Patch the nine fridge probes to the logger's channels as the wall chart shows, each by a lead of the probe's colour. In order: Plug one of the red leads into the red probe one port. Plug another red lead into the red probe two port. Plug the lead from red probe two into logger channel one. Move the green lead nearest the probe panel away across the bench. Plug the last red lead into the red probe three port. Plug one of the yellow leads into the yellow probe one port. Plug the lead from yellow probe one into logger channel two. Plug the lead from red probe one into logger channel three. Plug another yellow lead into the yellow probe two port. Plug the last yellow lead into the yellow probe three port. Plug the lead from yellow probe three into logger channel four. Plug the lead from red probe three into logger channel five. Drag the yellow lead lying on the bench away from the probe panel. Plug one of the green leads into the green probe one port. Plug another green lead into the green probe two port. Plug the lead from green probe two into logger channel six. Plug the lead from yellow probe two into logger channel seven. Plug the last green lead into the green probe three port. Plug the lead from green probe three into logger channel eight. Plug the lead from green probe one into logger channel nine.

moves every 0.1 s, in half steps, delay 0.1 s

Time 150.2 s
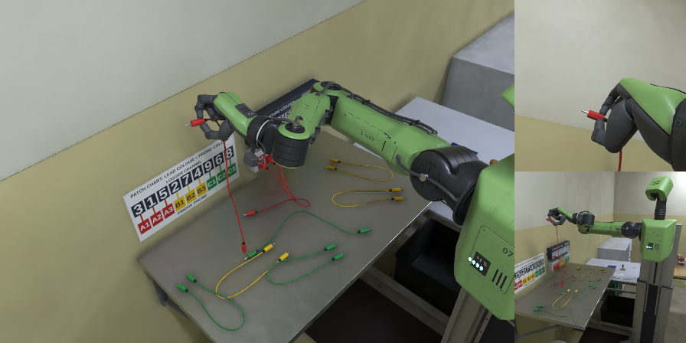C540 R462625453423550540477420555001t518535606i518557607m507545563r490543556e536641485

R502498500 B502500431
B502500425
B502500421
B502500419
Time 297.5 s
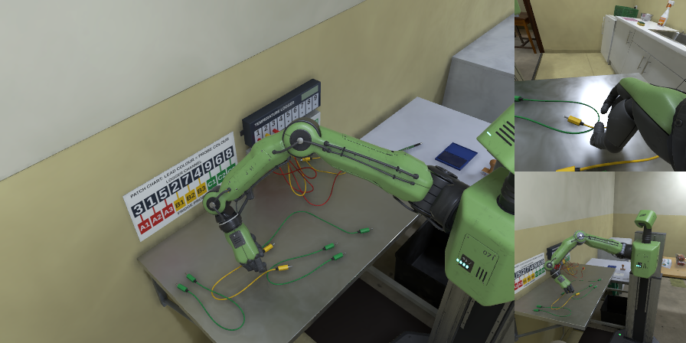C540 R485743443540591513518506402008t518530606i518564608m506543574r490540566e516659471

hold
hold
hold
R500498500
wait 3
R516510503497498495500
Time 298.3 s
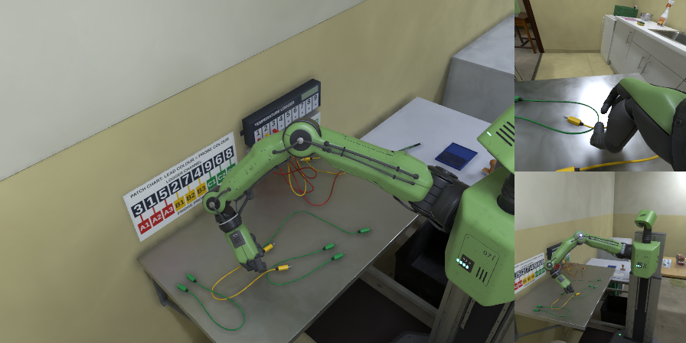C540 R485743443540591513518506402008t518530606i518564608m506543574r490540566e516659471

R531522506493498493500
R547534508492498488500
R554538507490498488500
R544540505
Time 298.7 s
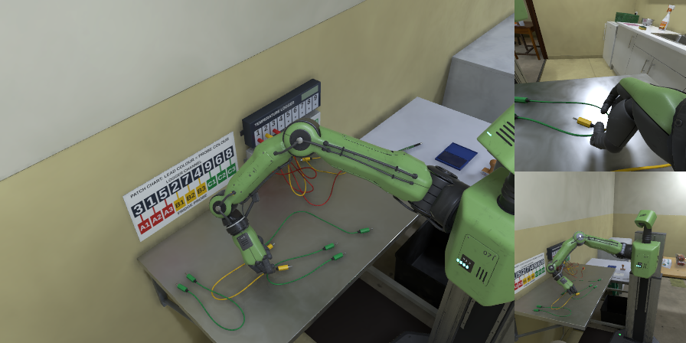C540 R494749444546588508520499402008t518530606i518564608m506543574r490540566e516662476

R524538503
R510532500504500503500
R502526500503500505500
R500514500
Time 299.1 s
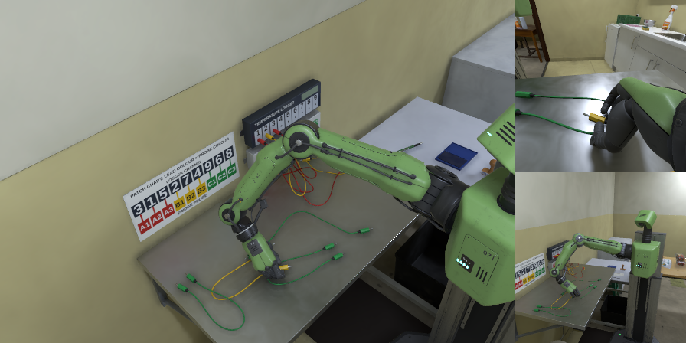C540 R497756445545589509520499402008t518530606i518564608m506543574r490540566e516664476

R500506500
hold
hold
Rt500503500i501496500
Rt500504500i501495500
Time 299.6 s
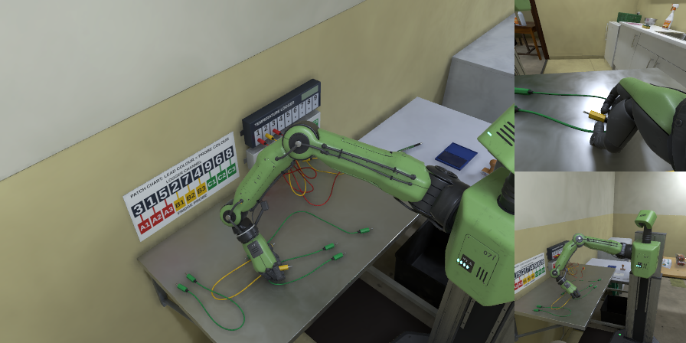C540 R497756445545589509520500402008t518530606i518563608m506543574r490540566e516664476

hold
Rt499503500i500495500
Rt499499500i500499500
Rt500504498i501495497m500500498r500501498
